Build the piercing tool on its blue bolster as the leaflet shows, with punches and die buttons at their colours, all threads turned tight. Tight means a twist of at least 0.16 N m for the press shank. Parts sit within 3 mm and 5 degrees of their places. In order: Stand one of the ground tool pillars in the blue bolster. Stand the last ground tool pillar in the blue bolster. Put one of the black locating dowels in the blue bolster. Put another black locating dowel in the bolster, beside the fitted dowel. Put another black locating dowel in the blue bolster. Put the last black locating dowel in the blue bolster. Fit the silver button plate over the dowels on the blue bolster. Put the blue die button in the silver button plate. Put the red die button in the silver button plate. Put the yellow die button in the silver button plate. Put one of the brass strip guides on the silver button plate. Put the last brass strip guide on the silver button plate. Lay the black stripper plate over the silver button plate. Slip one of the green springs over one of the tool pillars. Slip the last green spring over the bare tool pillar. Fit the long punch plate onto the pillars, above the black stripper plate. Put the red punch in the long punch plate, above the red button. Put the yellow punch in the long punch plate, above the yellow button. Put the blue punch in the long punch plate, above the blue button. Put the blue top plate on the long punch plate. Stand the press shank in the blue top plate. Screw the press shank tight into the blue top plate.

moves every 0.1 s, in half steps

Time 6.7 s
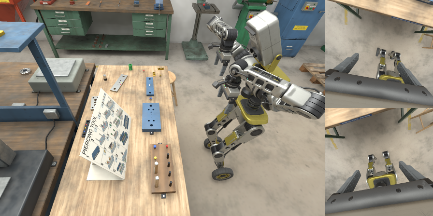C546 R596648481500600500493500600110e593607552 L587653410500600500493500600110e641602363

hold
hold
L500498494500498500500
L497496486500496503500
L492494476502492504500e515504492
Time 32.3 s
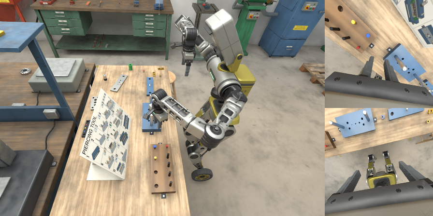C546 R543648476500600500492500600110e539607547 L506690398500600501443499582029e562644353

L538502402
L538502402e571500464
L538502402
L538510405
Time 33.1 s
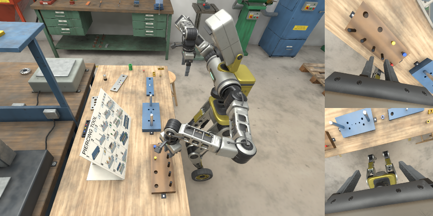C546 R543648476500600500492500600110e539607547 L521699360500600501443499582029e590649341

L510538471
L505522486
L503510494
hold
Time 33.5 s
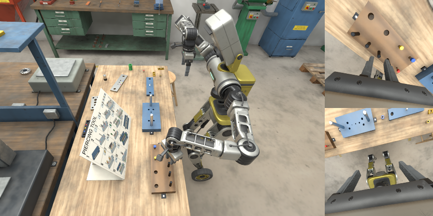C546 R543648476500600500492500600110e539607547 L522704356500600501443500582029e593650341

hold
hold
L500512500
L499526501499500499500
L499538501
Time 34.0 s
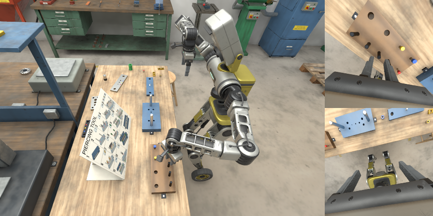C546 R543648476500600500492500600110e539607547 L522707356500600500443500582029e592650341

L500540500
L500538500
L500530500
L500518500
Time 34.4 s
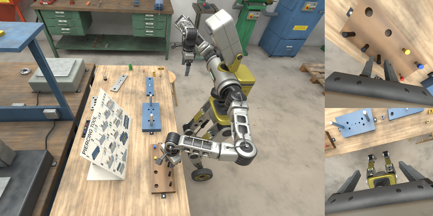C546 R543648476500600500492500600110e539607547 L522715356501600500443501582029e592652341

hold
hold
L500498500499500501471
hold
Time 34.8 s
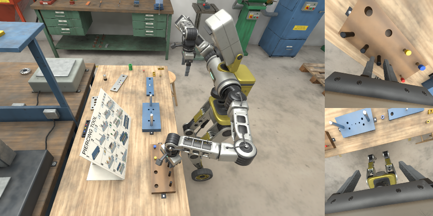C546 R543648476500600500492500600110e539607547 L522716356500600499443501582011e592652341

hold
hold
L500498500
L500486500
L500472500
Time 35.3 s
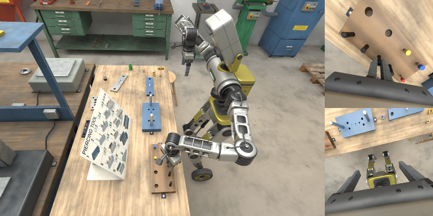C546 R543648476500600500492500600110e539607547 L522714356500600499443501582011e592652341

L500456500
L499444501
L492430512
L483424525
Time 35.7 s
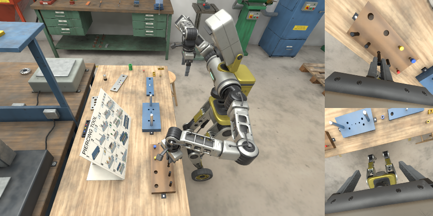C546 R543648476500600500492500600110e539607547 L521703357500600499443500582011e592650341

L464448554e451482512
L447480579e424484520
L436496591e415486528
L435500592
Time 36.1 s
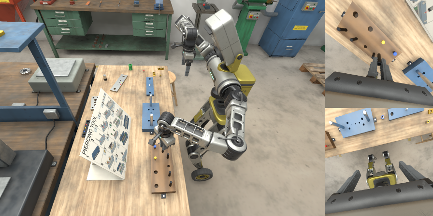C546 R543648476500600500492500600110e539607547 L511696371501600499443501582011e578647345

L436500593
L436502593
L436500593
L436500593
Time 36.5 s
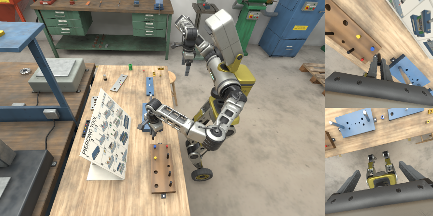C546 R543648476500600500492500600110e539607547 L498696391501600499443501582011e559646355

L437500592501502501500e424494568
L439500593e428488575
L448500599
L459500604
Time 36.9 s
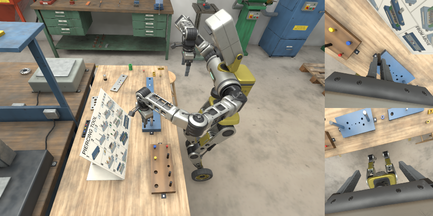C546 R543648476500600500492500600110e539607547 L485696411501600500444501583011e544644370

L476500606
L490500608
L508500610
L522500609e476494559
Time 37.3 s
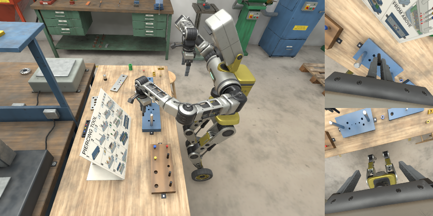C546 R543648476500600500492500600110e539607547 L482696434500600500444500583011e535645386

L530500609e479488562
L531506602
L523530575
L515552546
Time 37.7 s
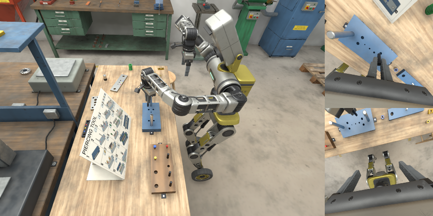C546 R543648477500600500492500600110e539607547 L488699455500600499444500583011e532645398

L506556520
L503542506
L500522500
hold
